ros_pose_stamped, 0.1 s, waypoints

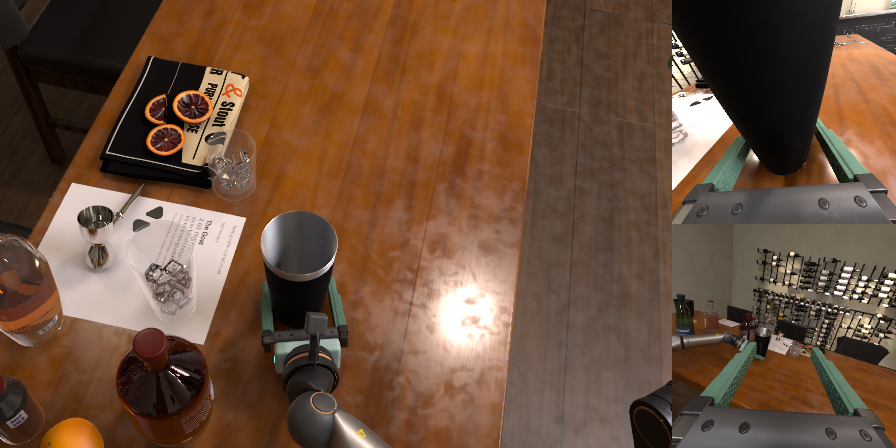R 396 -12 327, 47 88 -7, 88 -46 10, 80. L 543 427 23, 85 -40 -33, -43 -90 -1, 80. Camera 119 688 921, 45 -33 -83, -53 -85 5
right_pose: {position: {x: 0.3958, y: -0.0123, z: 0.3270}, orientation: {x: -0.607, y: -0.409, z: -0.601, w: 0.322}}
right_gripper: {position: 0.0800}
left_pose: {position: {x: 0.5434, y: 0.4275, z: 0.0228}, orientation: {x: 0.795, y: -0.185, z: 0.565, w: 0.122}}
left_gripper: {position: 0.0800}

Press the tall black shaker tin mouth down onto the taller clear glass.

left_pose: {position: {x: 0.5439, y: 0.4273, z: 0.0231}, orientation: {x: 0.795, y: -0.184, z: 0.565, w: 0.122}}
